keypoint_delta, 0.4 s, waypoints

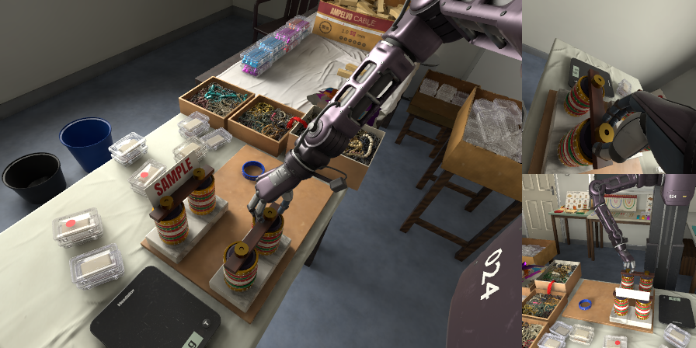R 60 520 371, 0 100 0, -93 0 -37, 34, tips 13 16 105, 20 63 106, 5 63 106, -9 35 50, -18 33 45. Base. Camera 693, 6 73 68, 100 -8 0

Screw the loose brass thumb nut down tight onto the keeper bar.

R499500503467501534534500462t500500500i500500500m500499500r500499505l500500502 B500500500
